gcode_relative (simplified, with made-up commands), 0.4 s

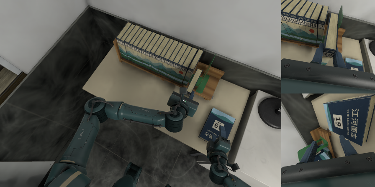R 522 -154 878, 85 13 -51, -51 2 -86, 62. L 589 52 1007, 85 0 -53, 0 -100 0, 25. Base. Camera 262 58 1695, 30 24 -92, 49 -87 -7

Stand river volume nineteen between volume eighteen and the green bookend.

T1 G91 G1 X0.7 Y-8.5 Z-8.6 A-3.2 B2.3 C0.0 S61.8
T2 G91 G1 X0.4 Y0.0 Z0.3 A0.2 B0.0 C0.0 S1.4
